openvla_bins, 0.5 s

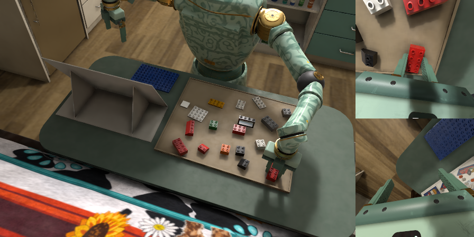R -266 -369 1308, -2 64 77, 64 60 -48, 110. L 338 185 1068, -1 65 76, 88 38 -30, 33. Base. Camera 957, 2 -64 -77

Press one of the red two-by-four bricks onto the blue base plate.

128 128 128 128 128 128 255 127 116 117 128 135 136 1 128 128 128
